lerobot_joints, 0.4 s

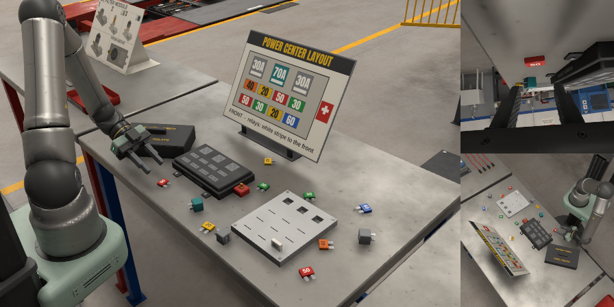R joints -45 35 -10 127 -42 66 -17, 357 42 56, -1 -85 -53, 100 -4 3, 41. Torso joints 521. Base. Camera -341 -796 767, 66 52 -54, 59 -80 -5
{"j1.pos": -45.0, "j2.pos": 34.8, "j3.pos": -10.2, "j4.pos": 127.3, "j5.pos": -42.5, "j6.pos": 66.4, "j7.pos": -17.2, "grip.pos": 37, "t1.pos": 520.9, "forward.pos": 0.0, "left.pos": 0.0, "turn_left.pos": 0.0}

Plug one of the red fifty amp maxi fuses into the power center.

{"j1.pos": -44.9, "j2.pos": 36.0, "j3.pos": -9.9, "j4.pos": 127.1, "j5.pos": -43.1, "j6.pos": 67.2, "j7.pos": -18.8, "grip.pos": 37, "t1.pos": 521.0, "forward.pos": 0.0, "left.pos": 0.0, "turn_left.pos": 0.0}
